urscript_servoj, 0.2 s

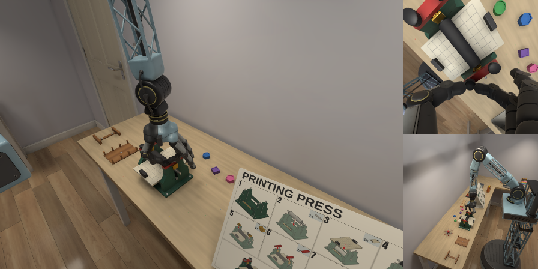R joints 2 47 -8 130 63 7 -21, 514 -72 144, 0 0 -100, 67 -75 0, 16, tips 0 -22 158, 30 94 176, 0 17 160, -30 97 176. Torso joints 751. Base. Camera 148 -519 640, 66 50 -56, 58 -81 -3
servoj([0.0342, 0.8289, -0.1352, 2.2695, 1.0918, 0.1141, -0.3748])
rq_move(229)
set_thumb([0.000, -0.022, 0.158])
set_index([0.030, 0.094, 0.176])
set_middle([0.000, 0.017, 0.160])
set_ring([-0.030, 0.097, 0.176])
set_torso([0.751])
set_base([0.000, 0.000, 0.0000])

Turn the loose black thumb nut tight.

servoj([-0.0300, 0.8370, -0.2055, 2.2724, 1.2847, 0.1625, -0.0525])
rq_move(254)
set_thumb([0.000, -0.014, 0.154])
set_middle([0.000, 0.006, 0.155])
set_base([0.000, 0.000, 0.0001])
